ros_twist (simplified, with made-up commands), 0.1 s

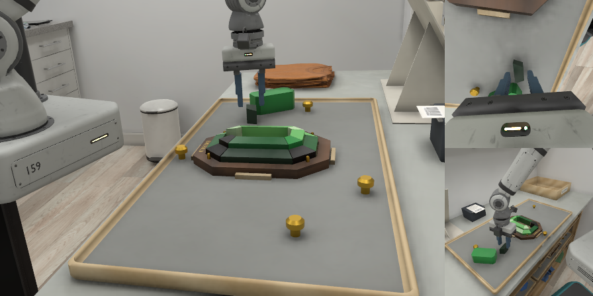R 354 404 64, 0 0 -100, -88 -47 -1, 36. Camera 833 -497 340, -50 79 -35, 86 51 -7

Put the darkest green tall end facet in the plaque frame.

twist: {linear: {x: -0.003, y: 0.000, z: -0.048}, angular: {x: 0.00, y: 0.00, z: 0.00}}
gripper: {position: 0.036}
